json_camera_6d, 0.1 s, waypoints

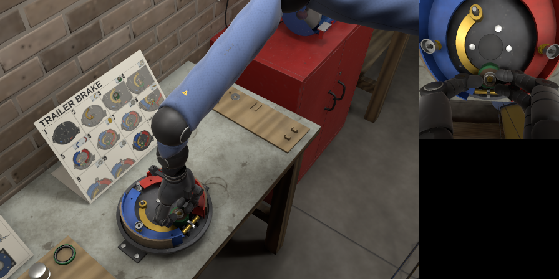R -86 208 1243, 1 67 74, 64 -57 52, 21, tips 0 -23 158, 15 21 160, -15 21 160. Base. Camera 1140, -1 -67 -74
{"arm": {"position": [-0.086, 0.208, 1.243], "rotation": [-0.772, -0.467, 0.432, 0.636, -0.574, 0.516], "gripper": 0.021, "thumb": [0.000, -0.023, 0.158], "index": [0.015, 0.021, 0.160], "middle": [-0.015, 0.021, 0.160]}, "base": [0.000, 0.000, 0.000]}

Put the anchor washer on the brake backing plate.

{"arm": {"position": [-0.086, 0.207, 1.243], "rotation": [-0.780, -0.457, 0.427, 0.625, -0.584, 0.517], "gripper": 0.014, "thumb": [0.000, -0.021, 0.158], "index": [0.015, 0.015, 0.160], "middle": [-0.015, 0.015, 0.160]}, "base": [0.000, 0.000, 0.000]}
